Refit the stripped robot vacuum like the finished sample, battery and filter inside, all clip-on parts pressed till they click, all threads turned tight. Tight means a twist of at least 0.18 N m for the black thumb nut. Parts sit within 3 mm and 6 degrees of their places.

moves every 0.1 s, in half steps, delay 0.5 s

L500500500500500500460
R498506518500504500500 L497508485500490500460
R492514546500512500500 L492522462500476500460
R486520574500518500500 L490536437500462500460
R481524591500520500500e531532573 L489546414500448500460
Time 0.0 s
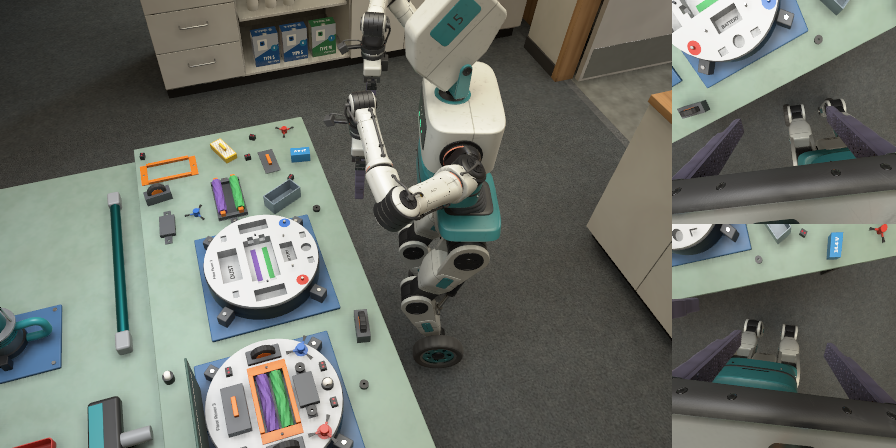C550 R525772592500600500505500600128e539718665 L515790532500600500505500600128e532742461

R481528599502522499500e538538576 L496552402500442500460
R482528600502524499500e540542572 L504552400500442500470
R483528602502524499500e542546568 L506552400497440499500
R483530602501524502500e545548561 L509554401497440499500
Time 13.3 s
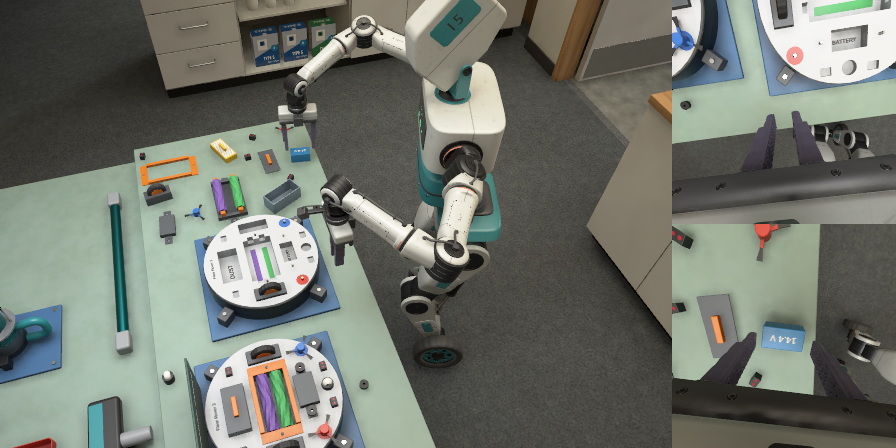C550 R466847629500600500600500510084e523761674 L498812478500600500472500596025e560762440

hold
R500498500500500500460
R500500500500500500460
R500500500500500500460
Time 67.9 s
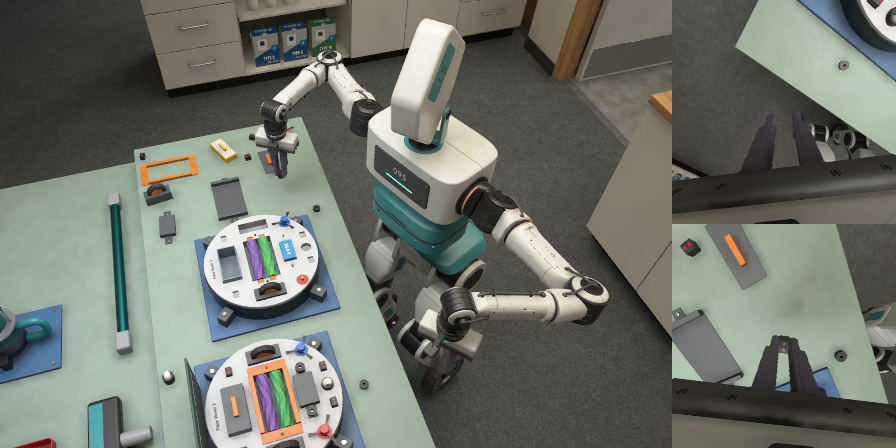C550 R451836581500600501596500473015e488774645 L558812398500600500415500553025e630762411

R535476403499484498500e429466417
R543480405498484501500
R551488407498482501500
R559498411499480498500
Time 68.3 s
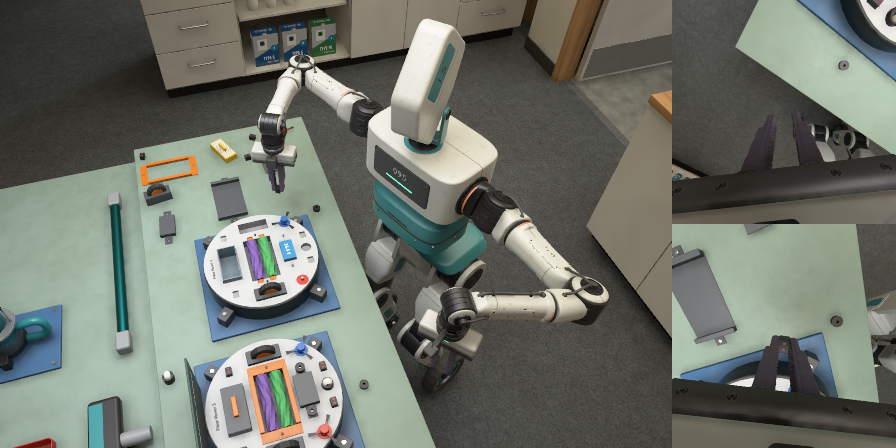C550 R453830558500600500599500486015e467769631 L558812398500600500415500553025e630762411

R560504413499480498500
R558508414497478499500e469480391
R547510407497478499500e479480387
R531510401499478498500
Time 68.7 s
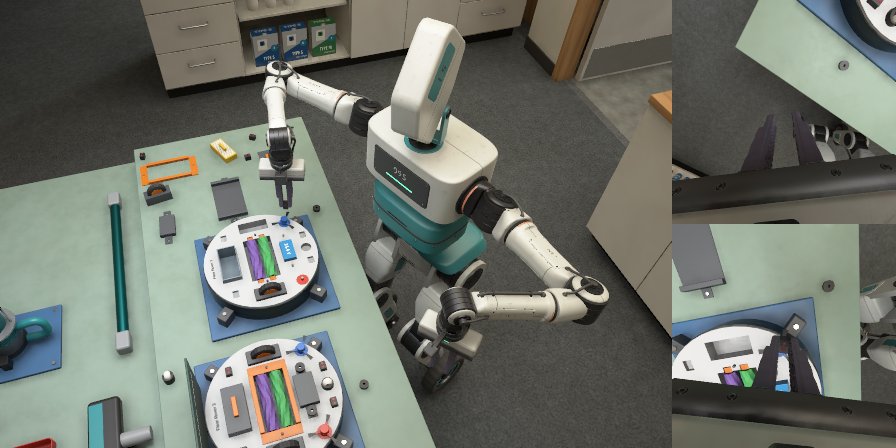C550 R462826537499600501600501499015e452762610 L558812398500600500415500553025e630762411

R520514403499480498500
R515520414497484499500
R510526446497490499500
R502528477498496501500
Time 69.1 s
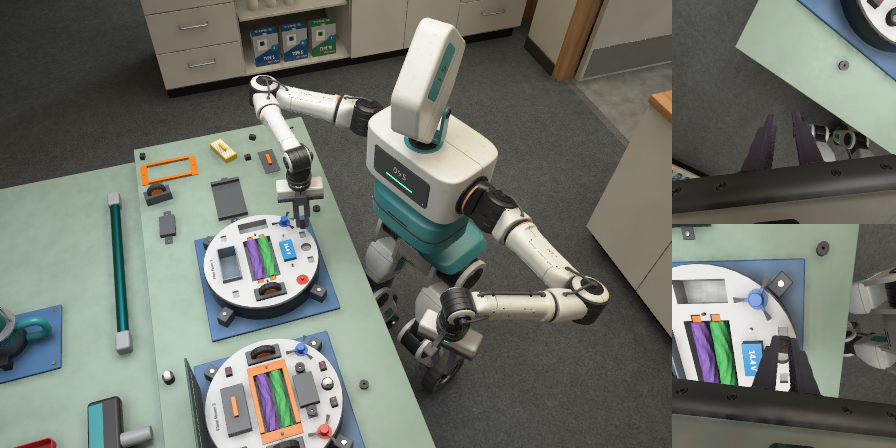C550 R475827517499600501599500515015e445757585 L558812398500600500415500553025e630762411

R497518495
hold
hold
R500500500
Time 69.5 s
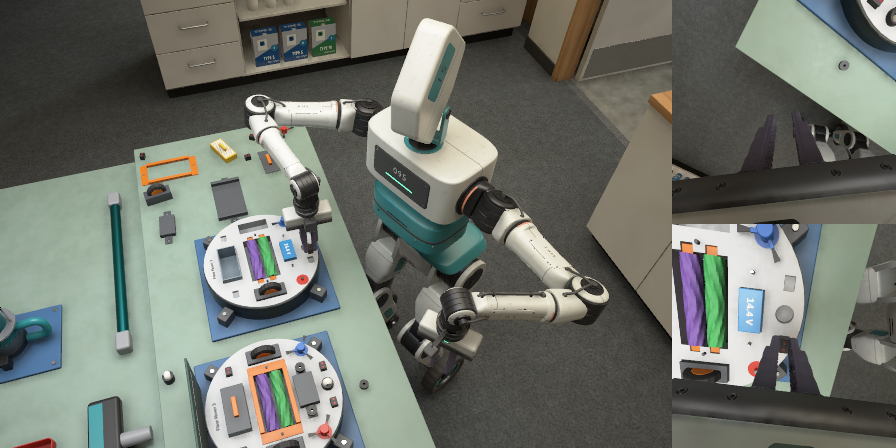C550 R479832499501600501596499527015e444759565 L558812398500600500415500553025e630762411

hold
R501506502
R499514503
R498518501
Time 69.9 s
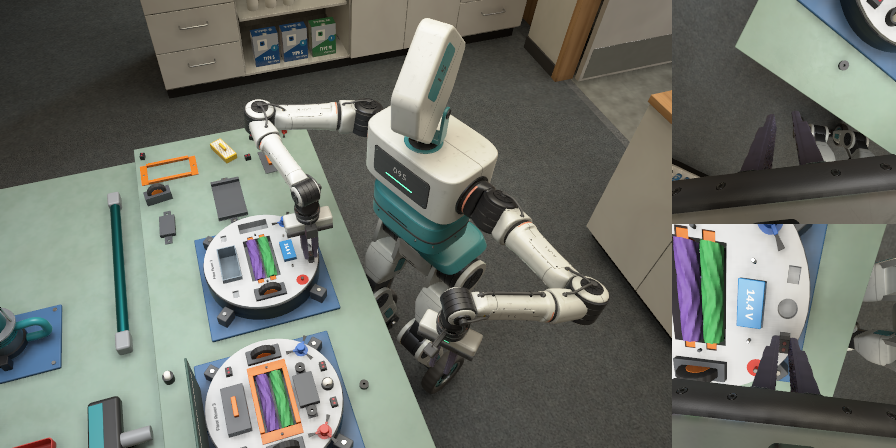C550 R479834498500600500596500527015e444760565 L558812398500600500415500553025e630762411

R500516500
R502516499
R500514500
hold
R500504500
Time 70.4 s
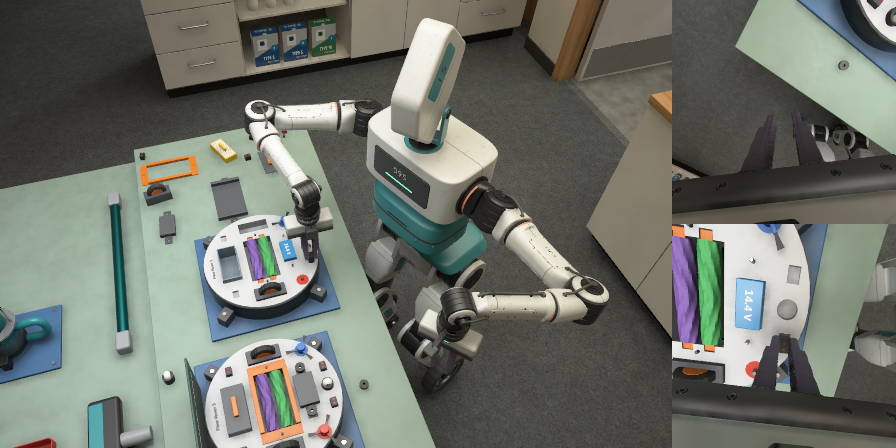C550 R478837499500600500596500527015e444761565 L558812398500600500415500553025e630762411

hold
hold
R500512500
R500520500
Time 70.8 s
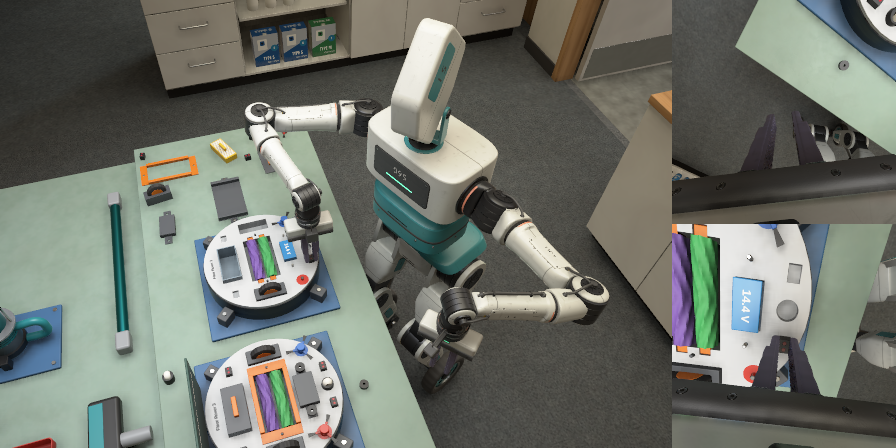C550 R479839498500600500596500527015e444763565 L558812398500600500415500553025e630762411

R500528500
R500532500
R500534500
R500532500
R500518500
R500506500
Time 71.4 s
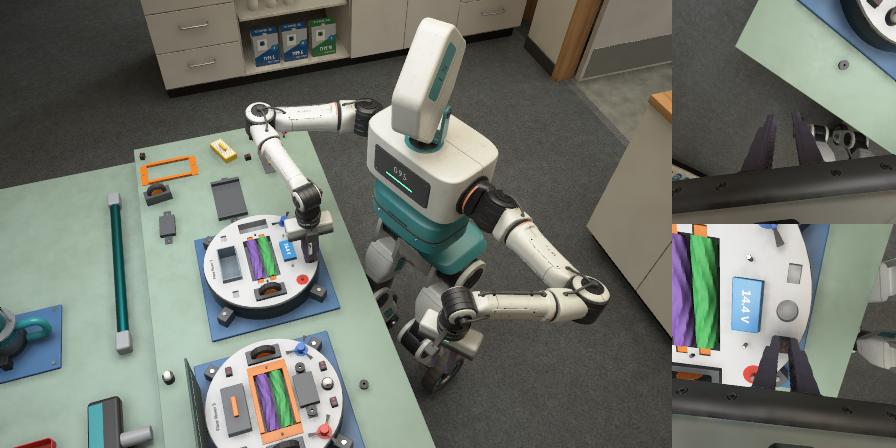C550 R479839499499600500596501527015e444763564 L558812399500600500415500553025e630762411

R500500500
R500496500
hold
hold
R500498500500500500510
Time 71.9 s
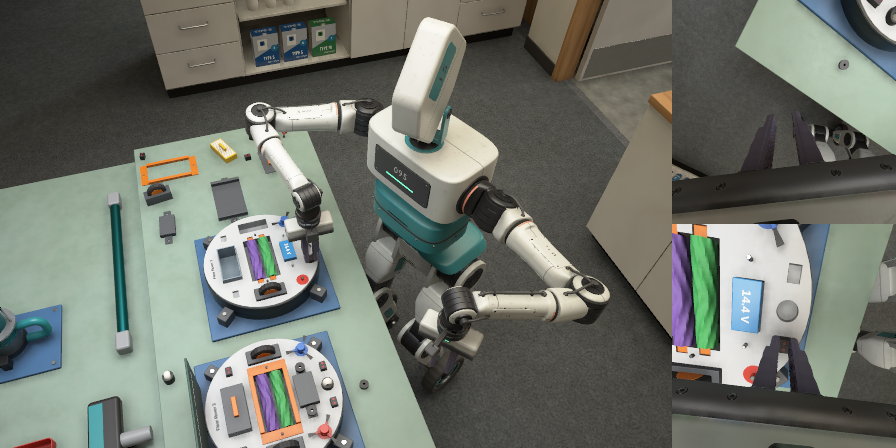C550 R479839499500600500596500527015e444763564 L558812399500600500415500553025e630762411

R500500500500500500507
hold
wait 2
R500496500
R497472507
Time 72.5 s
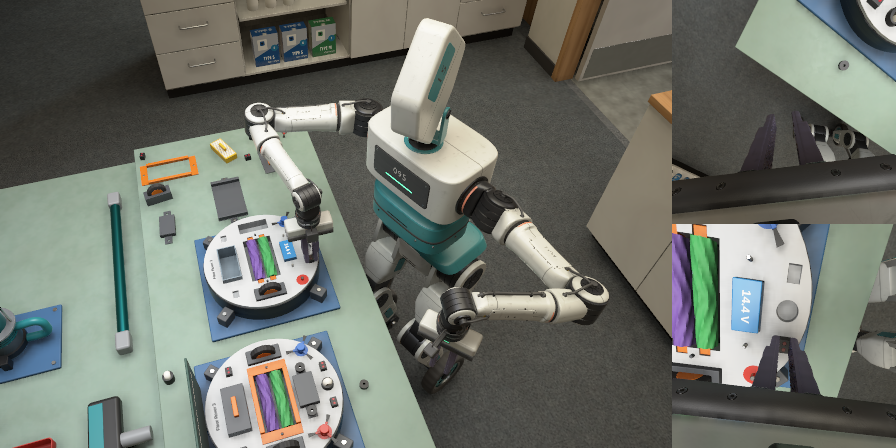C550 R479839499500600500596500527015e444763565 L558812398500600500415500553025e630762411

R493448519500502500514e500470526
R482454553500506500500e498474563
R469474585500510500500e499492601
R463488601500512500500e507504620
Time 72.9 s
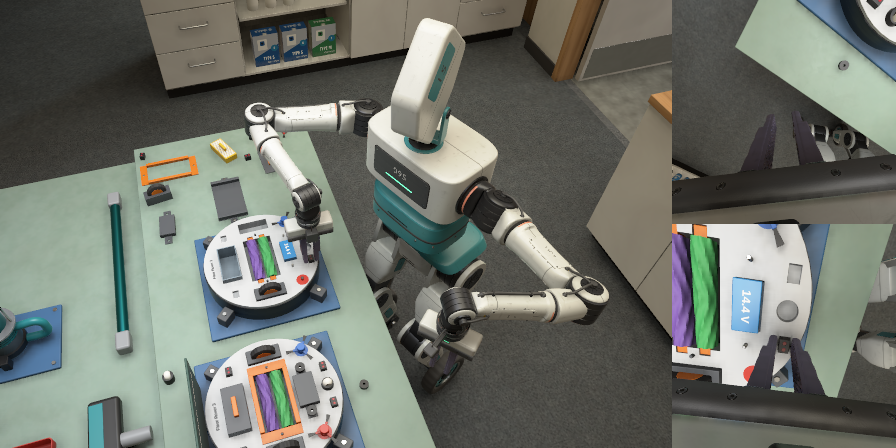C550 R479839499500600500596500527022e444763565 L558812398500600500415500553025e630762411

R461492605502512499500e518510622
R458494600502512499500e528514620
R451496597502514499500e539516618
R447500597503514501500
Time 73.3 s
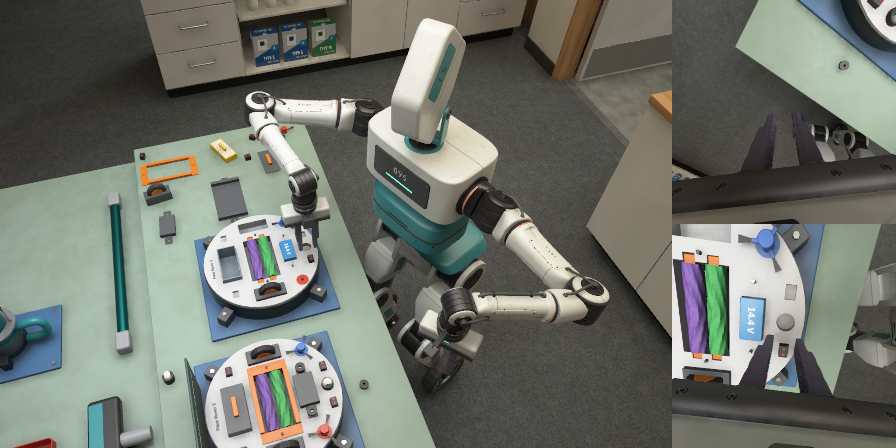C550 R474830509500600499597501523036e444758578 L558812398500600500415500553025e630762411

R448504596503512501500
R451508597503512501500
R458514600503512501500
R470516603501512502500
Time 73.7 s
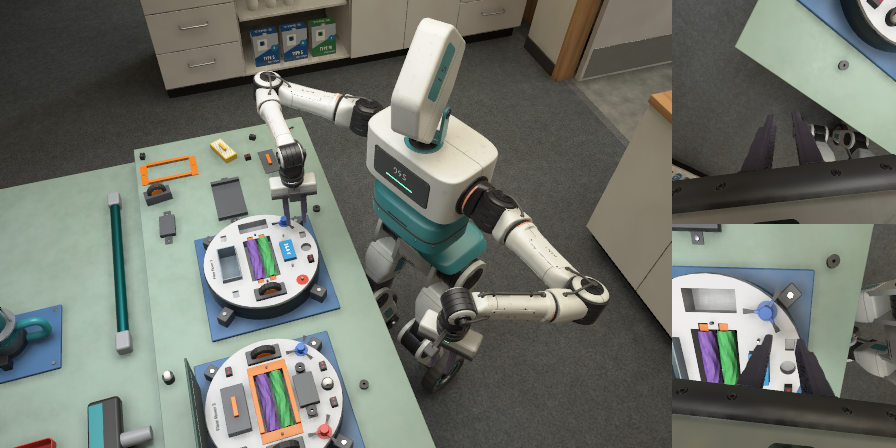C550 R466829529500600499599500514036e448760600 L558812398500600500415500553025e630762412

R476516606501512502500
R481516606500512500500
R480516604502512499500e587526553
R473516604503514501500e580526541
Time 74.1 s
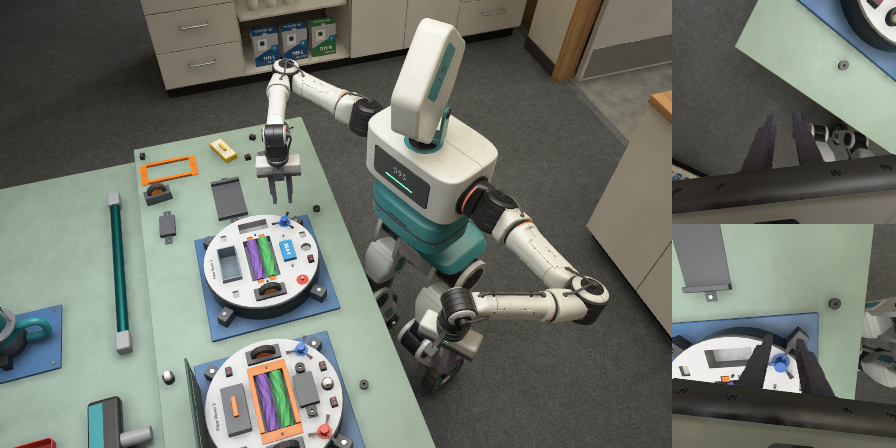C550 R454830553500600500600500504036e464768628 L558812398500600500415500553025e630762412

R466516601503514501500e567520530
R464516602503512501500
R463516601501512502500
R463518601501512502500
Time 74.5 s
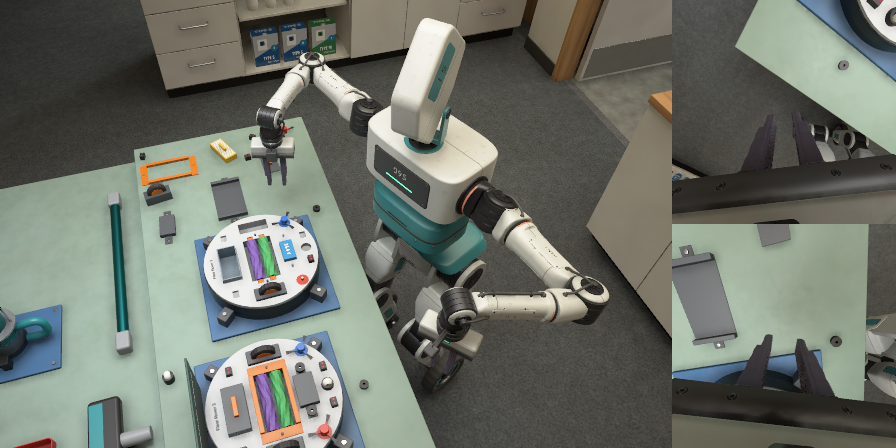C550 R449834577501600499600499494036e485773643 L558812398500600500415500553025e630762412

R461516602503512501500e526506507
R461516602502514499500e514508503
R463516601500514500500e511504502
R463516601501512502500e503500501
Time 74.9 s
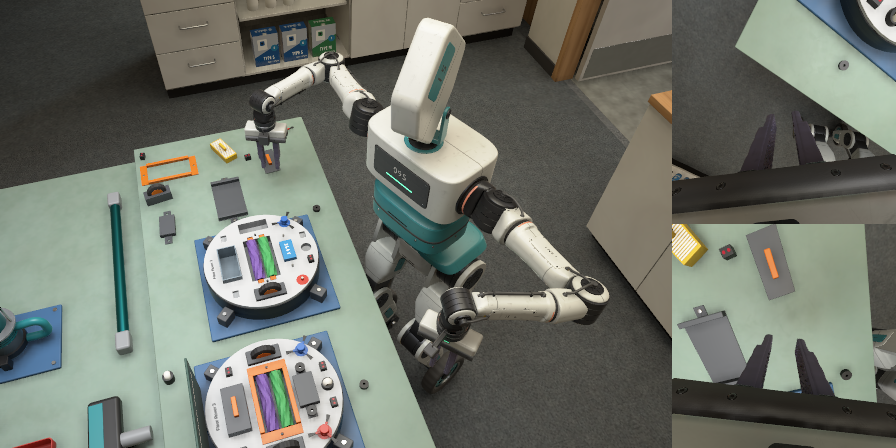C550 R441837600500600499599500484036e498776649 L558812398500600500415500553025e630762411

R463516601501512502500e494500499
R460516600501512502500e483496497
R461516597503512501500e477496494
R463520593503512501500e470498491
